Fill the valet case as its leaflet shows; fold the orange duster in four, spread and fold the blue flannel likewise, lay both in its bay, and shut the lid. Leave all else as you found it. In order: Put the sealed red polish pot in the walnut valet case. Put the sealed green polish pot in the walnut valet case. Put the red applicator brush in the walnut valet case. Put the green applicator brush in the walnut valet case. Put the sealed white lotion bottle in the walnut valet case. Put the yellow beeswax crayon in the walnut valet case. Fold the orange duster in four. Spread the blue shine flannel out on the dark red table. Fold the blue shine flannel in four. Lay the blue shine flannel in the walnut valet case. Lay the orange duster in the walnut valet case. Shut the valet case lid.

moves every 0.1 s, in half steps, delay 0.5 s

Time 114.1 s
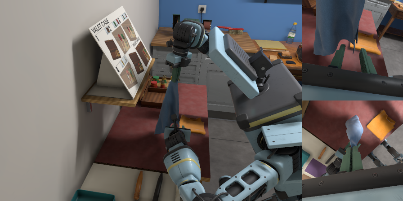C531 R530620497489599502573507568003e571595559 L537676489514534593599501484034e546660362

hold
hold
hold
hold
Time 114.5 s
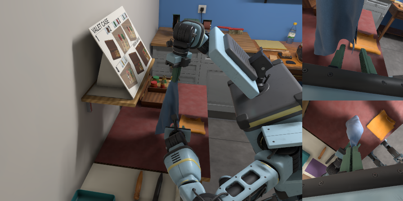C531 R530620497489599502573507568003e571595559 L537676489514534593599501485034e546660362

hold
hold
hold
hold
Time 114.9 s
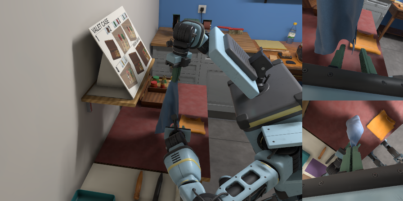C531 R530620497489599502573507568003e571595559 L537676489514534593599501485034e546660362

hold
L499500504500500500466
L500500508
Le495492505
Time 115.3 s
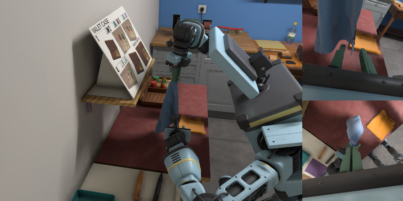C531 R530620497489599502573507568003e571595559 L537676489514534593599501485034e546660362

hold
hold
hold
hold
hold
